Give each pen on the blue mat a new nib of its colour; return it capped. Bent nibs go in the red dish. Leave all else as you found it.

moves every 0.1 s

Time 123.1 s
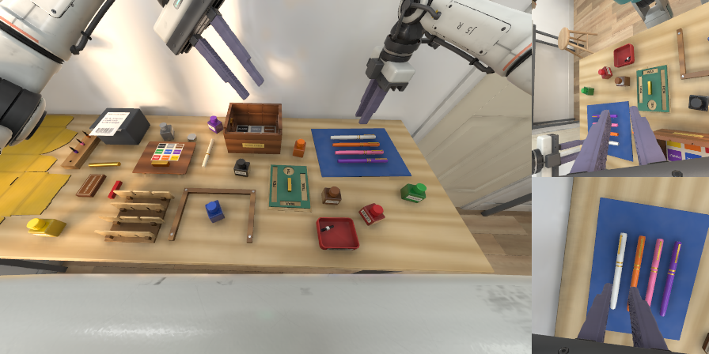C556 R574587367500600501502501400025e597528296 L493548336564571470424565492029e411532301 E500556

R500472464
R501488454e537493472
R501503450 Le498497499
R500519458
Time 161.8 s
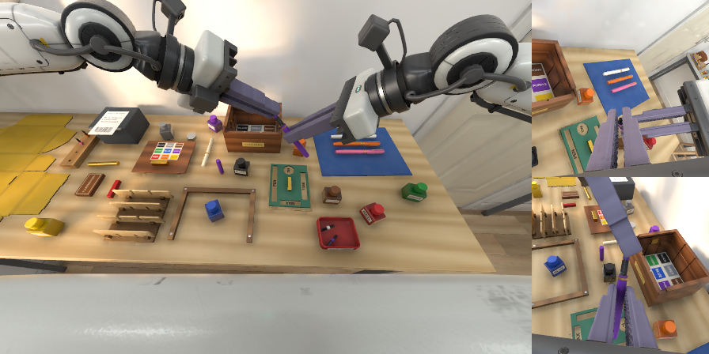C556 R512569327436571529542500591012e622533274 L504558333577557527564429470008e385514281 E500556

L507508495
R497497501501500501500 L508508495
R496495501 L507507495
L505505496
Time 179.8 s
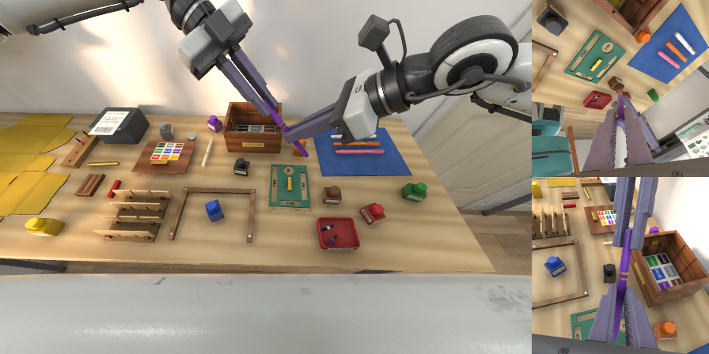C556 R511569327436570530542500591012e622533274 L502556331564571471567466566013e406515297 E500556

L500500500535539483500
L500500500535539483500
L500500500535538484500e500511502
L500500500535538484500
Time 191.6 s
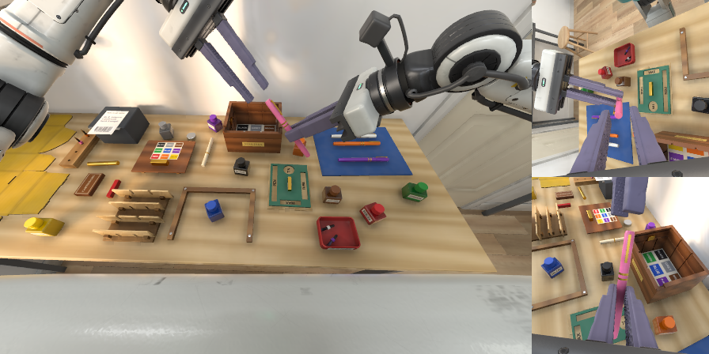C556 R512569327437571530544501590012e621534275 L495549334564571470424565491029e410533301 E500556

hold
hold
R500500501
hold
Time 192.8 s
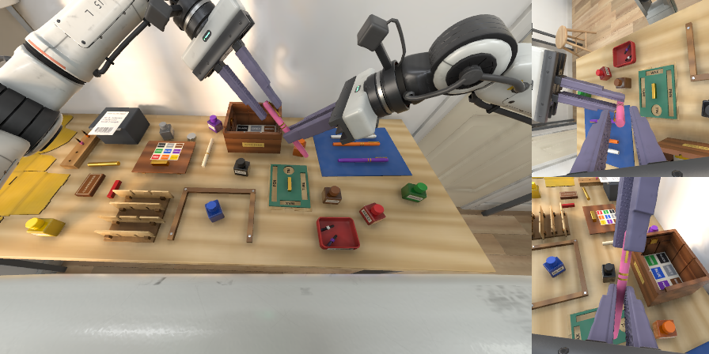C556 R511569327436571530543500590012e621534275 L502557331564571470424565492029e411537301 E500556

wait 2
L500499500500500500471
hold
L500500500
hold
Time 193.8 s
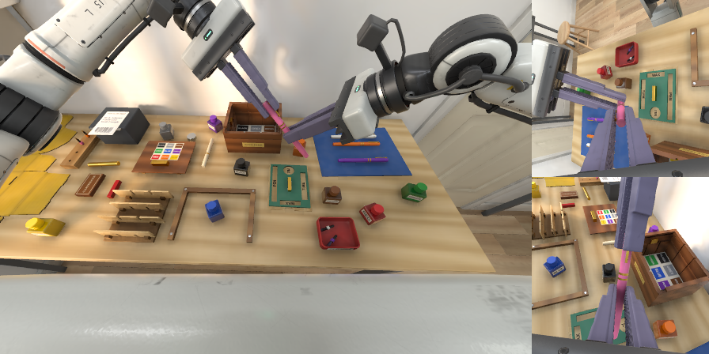C556 R511569327436571530542500591012e621534275 L502557331564571470423560479015e411537301 E500556

L500500500468465515500
L500500500465461516500
L500500500465461517500
L499500499464461517500
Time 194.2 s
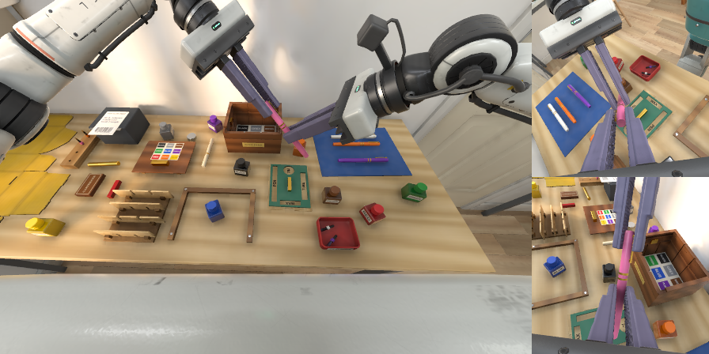C556 R511569327436571530542500591012e621534275 L502557332564571470445515418015e410534301 E500556

L500500499464461516500
L500500499465461516500e497487499
Re500498500 L500500499465461517500
L500500499465461517500
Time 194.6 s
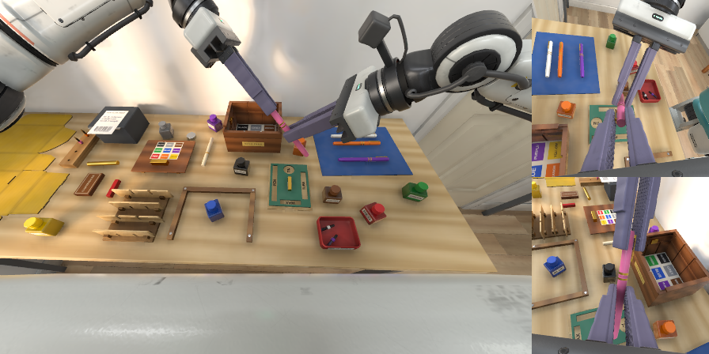C556 R511568327436571530542500591012e621534275 L502556332564571470503459409015e408528300 E500556

L500500499465461516500
L500500499464461516500
L500500499464461517500
L501499499465461517500
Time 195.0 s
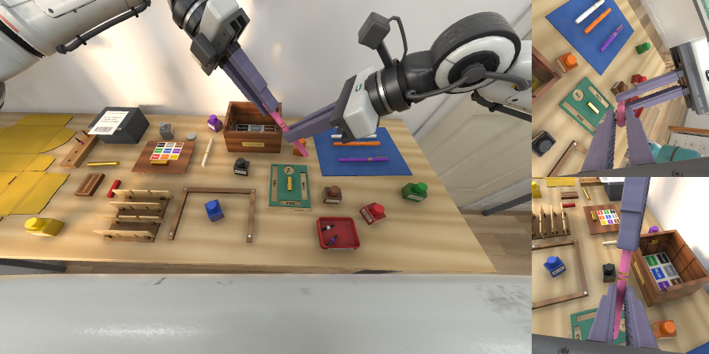C556 R511569327436571530542500591012e621533275 L502556332564571470559430460015e407523299 E500556

L501500499465461516500
L501500499465461516500
L500500499465461516500
L501499499465461516500
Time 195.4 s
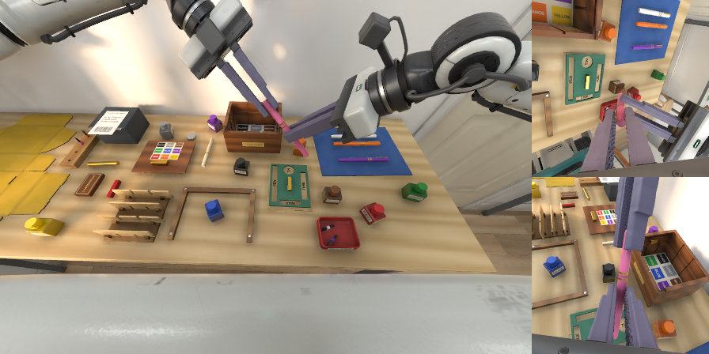C556 R511569327436571530542500591012e621533275 L502556331564571471576447537015e407518298 E500556

L501500499465461517500e503483498
L501500500465461517500
L501500500465461516500
R500500500500500500500 L501500500465461516500
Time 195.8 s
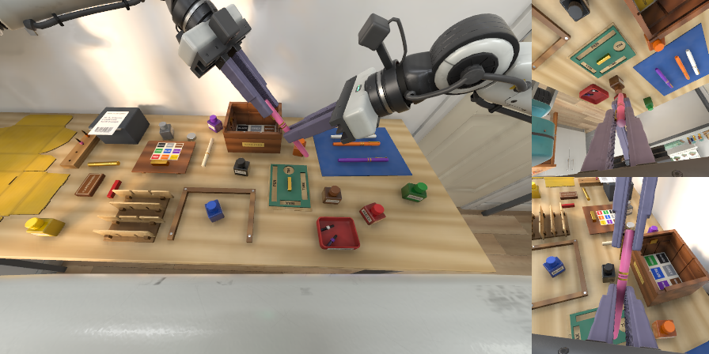C556 R512569327436571530543500590012e622533274 L502556331564571470544498590015e407512297 E500556

L501500500465461517500
L500500500465461517500
L500500500473470513500
L500501500487485506500
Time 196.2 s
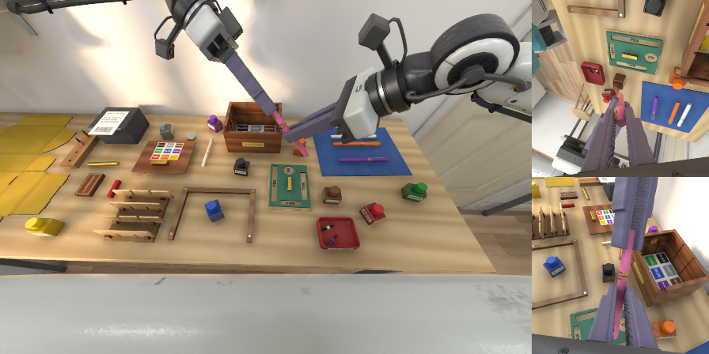C556 R512569327436571530543500590012e622534274 L502556331564571470494544590015e409506295 E500556

hold
hold
hold
L500500500500500500514
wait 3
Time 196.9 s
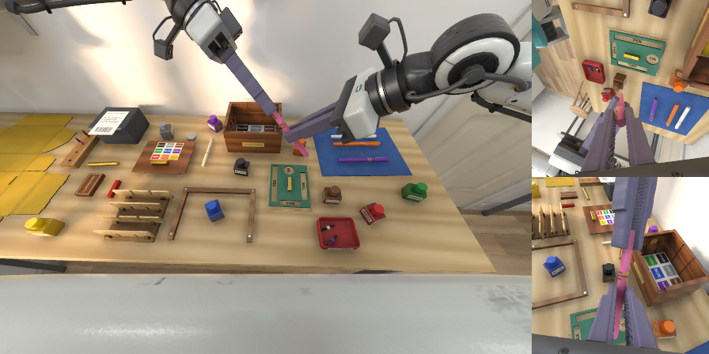C556 R512569327436571530543500591012e622533274 L502556331564571470492545589015e409506295 E500556

hold
hold
L500500500508509497500
R500501500 L500500500522525490500
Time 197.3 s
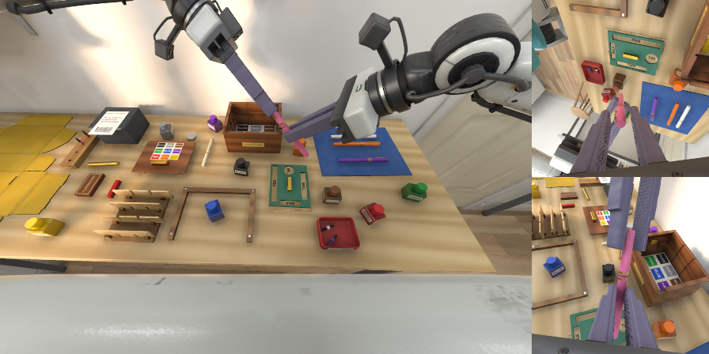C556 R511569327436571530542500591012e622533274 L502556331564571470498540592029e409506295 E500556

L500500500532535485500e497511503
L500500501535538483500
L500500500535539483500
L500500500535539484500
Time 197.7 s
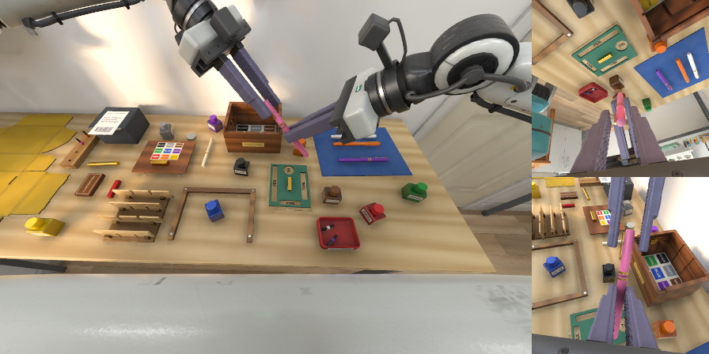C556 R511569327436571530542500591012e622534275 L502556331564571470547495588029e408512297 E500556

L500500500535539484500
L500500500535539483500
L500500500535539483500
L500500500535539484500
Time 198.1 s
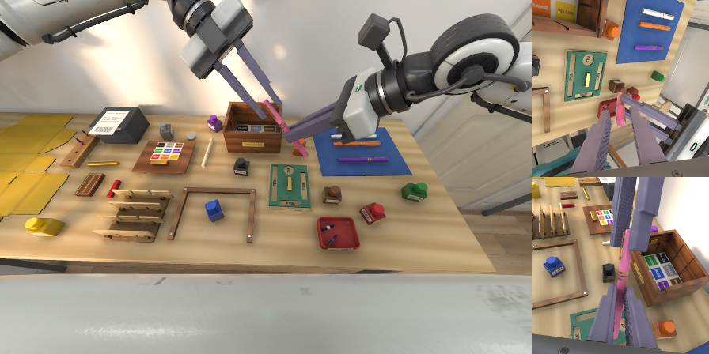C556 R511569327436571530542500591012e622534274 L502556331564571470577440523029e407519298 E500556

L500500500536539484500
L500500500535539483500e501509502
L500500500535539483500
L501500500535539483500
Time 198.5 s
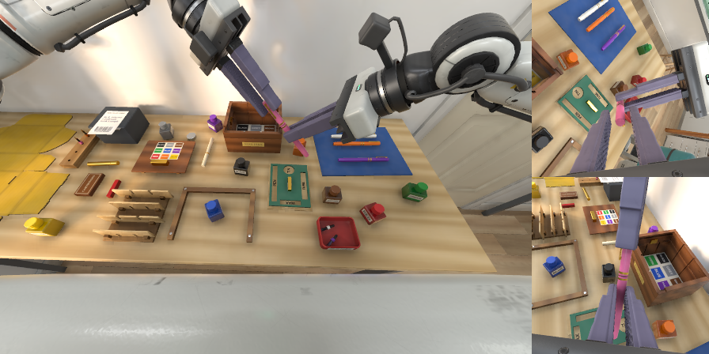C556 R511569327436571530542500591012e622533274 L502556332564571470551432447029e407523299 E500556

L500500500535539484500
L500501500535539484500
L500500500535539483500
L500500500535540483500
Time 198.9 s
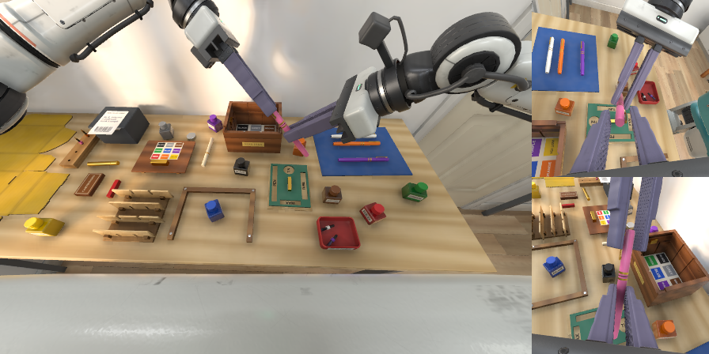C556 R511569327436571530543500591012e621533275 L502556331564571470500462408029e408529300 E500556

L500500500535539484500
L500500500535539484500
L500500499536539483500
L500500500535539483500
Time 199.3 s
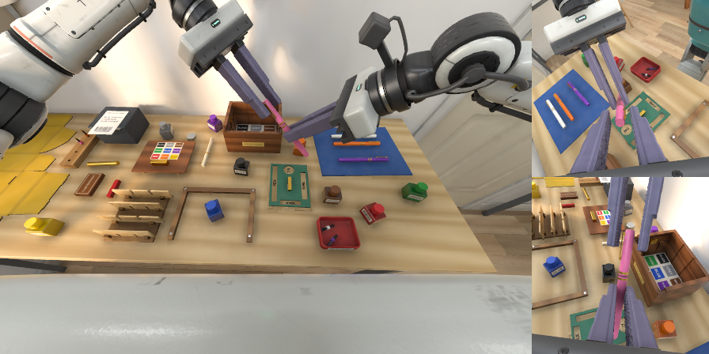C556 R511569327436571530542500591012e621533275 L502556331564571470438525426029e410534300 E500556

L500500500535539484500e503505501
L501500500535539484500
L500500500528531487500
L500500500513515494500
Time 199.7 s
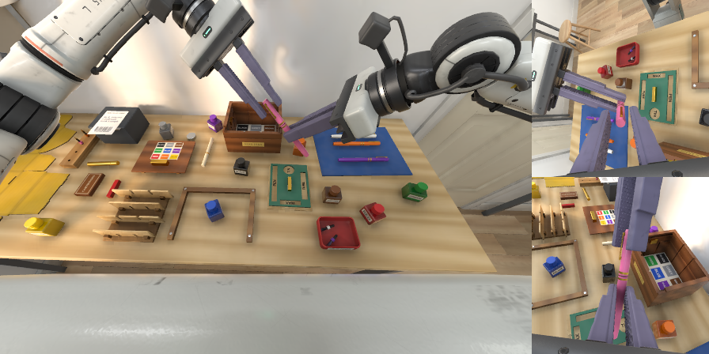C556 R511569327436571530542500591012e621533275 L502556332564571470423562482029e411537301 E500556

L500500500
L500500500500500500500
hold
L500500500500500500471
hold
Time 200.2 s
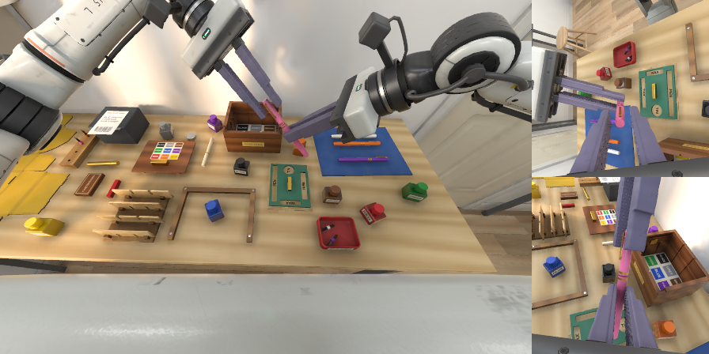C556 R511569327436571530542500591012e621533275 L502556331564571470424565492029e411537301 E500556

hold
hold
hold
hold
L500500500492491504500
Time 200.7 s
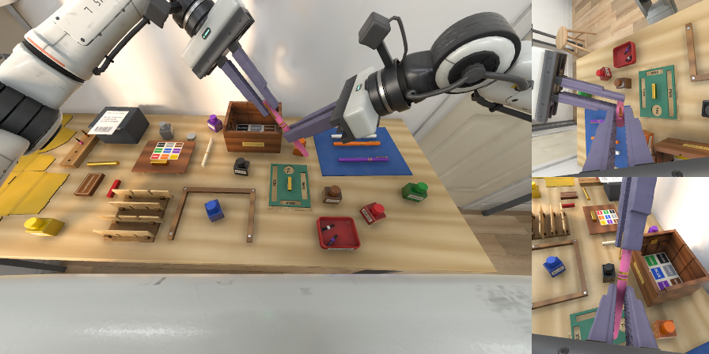C556 R511569327436571530542500591012e621533275 L502556331564571470424565492013e411537301 E500556

L500500500478475510500
L500500500468465515500
L500500500465462516500
L500499500465461517500
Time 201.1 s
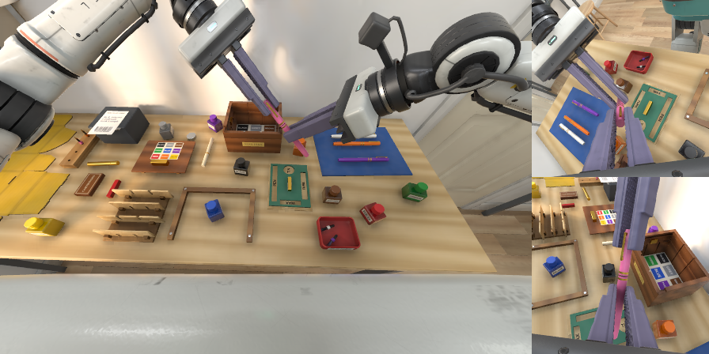C556 R511569327436571530543500591012e621533275 L502556332564571470431535436013e410534301 E500556

L499499500465461517500
L499500500465461516500
L499500500465461517500
L499499500465461517500
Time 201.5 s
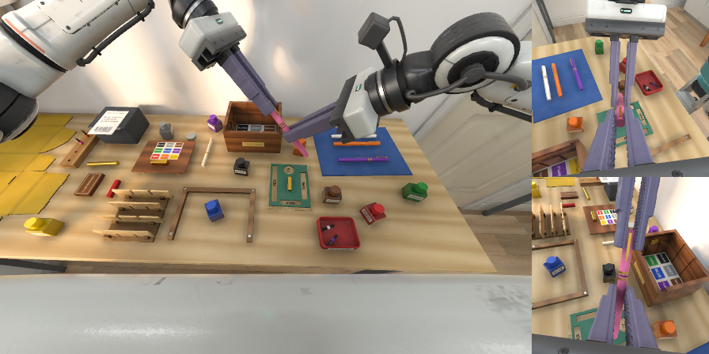C556 R511569327436571530542500591012e621533275 L502556332564571470479478405013e409530300 E500556

L500499500465461517500e497485498
L499500500465461517500
L499500500465461517500
L499500500465461517500
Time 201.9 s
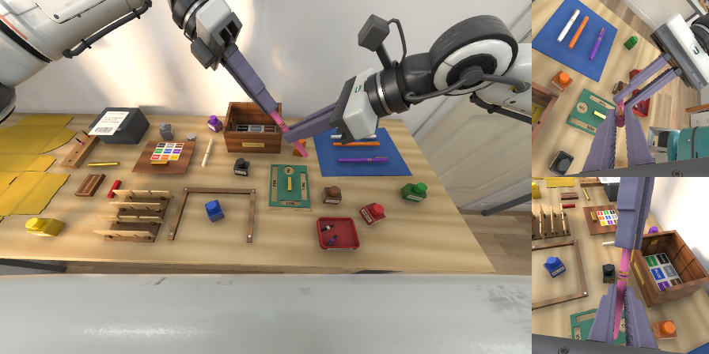C556 R511569327436570530542500591012e621534275 L502556332564571470541436435013e408525299 E500556

L499499500465461517500
L499499500464461517500
L499499500464461517500
L499499500465461517500
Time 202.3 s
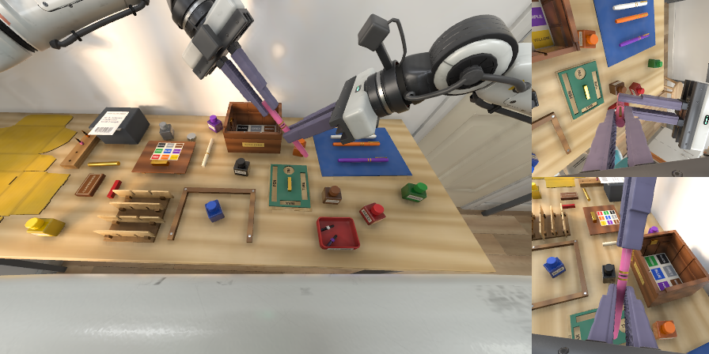C556 R511569327436570530542500591012e621534275 L502556332564571470576435508013e407520298 E500556

L499499499465461517500e500482496
L499499499465461516500
L499498500465461516500
L499498500464462517500
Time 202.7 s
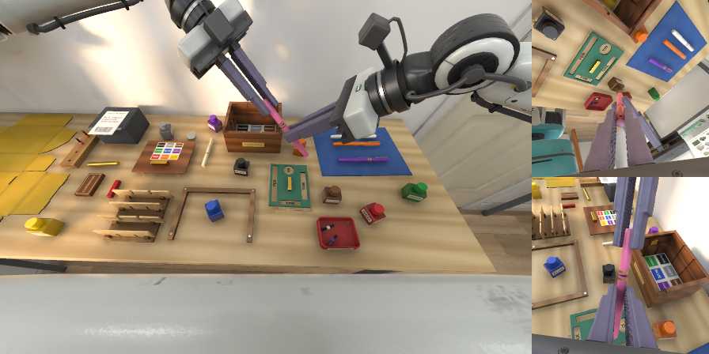C556 R511569327436570530542500591012e621534275 L501556332564571471561476576013e407513297 E500556

L499498500464462517500
L499499500465461516500
L499499500465461516500
L499499500472470513500
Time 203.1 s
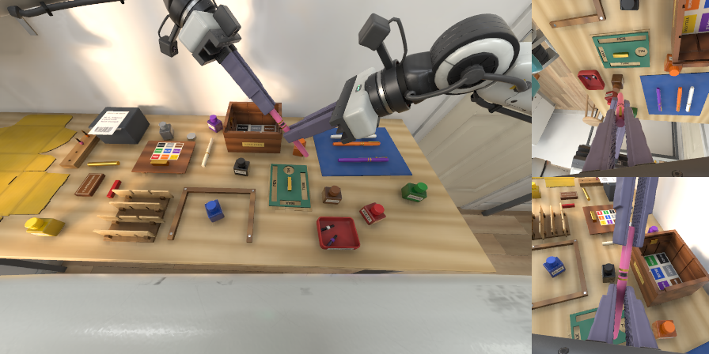C556 R511569327436571530542500591012e622534274 L501556332564571471514527595013e408507295 E500556

L500500500486486507500
hold
L500500500500500500500
hold
L497496502
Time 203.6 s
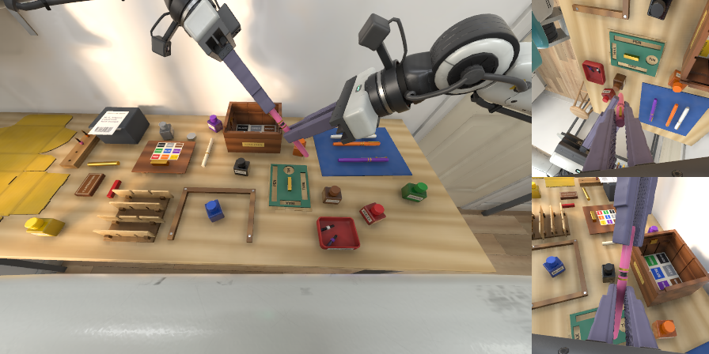C556 R512569327436571530543500591012e622534274 L501555332564571470493545589013e409506295 E500556

L490488505
L483481508
L479476510
L474484508503504502500
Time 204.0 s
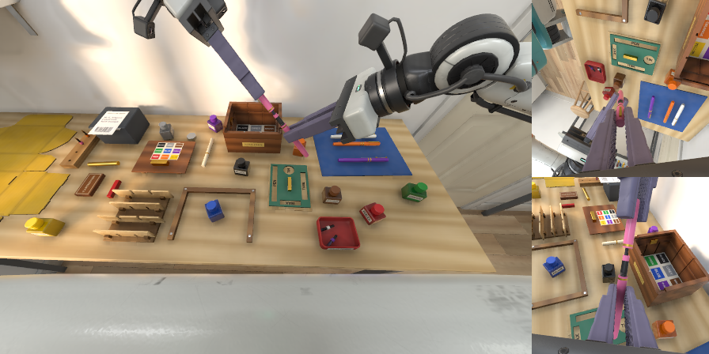C556 R511569327436571530543500591012e622534274 L495548335564571470493544589013e408504294 E500556

L469500505508511507500
L467521500514519512500
L469541495519525516500
L470552492521528518500e498492495
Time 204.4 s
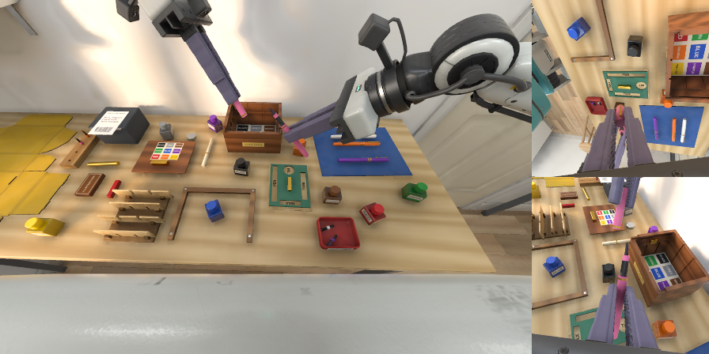C556 R511569327436571530542500591012e621534274 L481556335544585471511526596013e408502293 E500556

L470554493522528519500
L471552494521528518500
L472551495520527517500
L478551496517522514500
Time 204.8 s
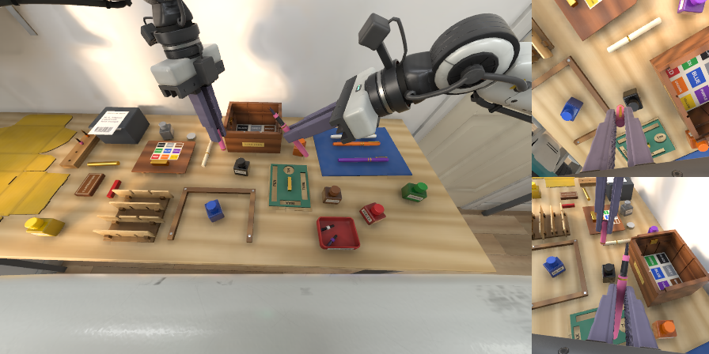C556 R511569327436571530542500591012e621534274 L468579332510599490547504588013e406500291 E500556

L486552498511514509500
L493546499505507504500
R500500500 L497536500
L500524500501500500500
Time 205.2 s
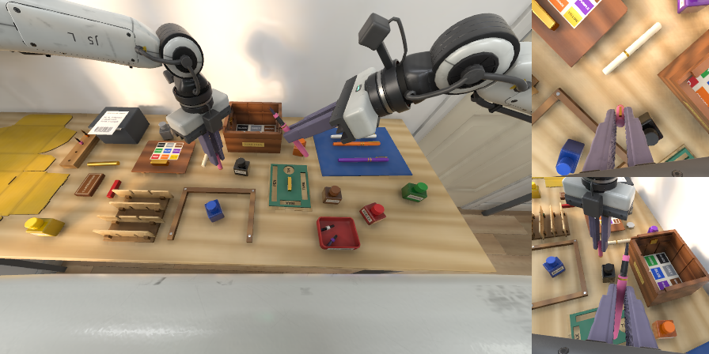C556 R511569327436571530542500591012e622533274 L464599332500600499559500581013e406504293 E500556

L500515500
L500508500
hold
hold
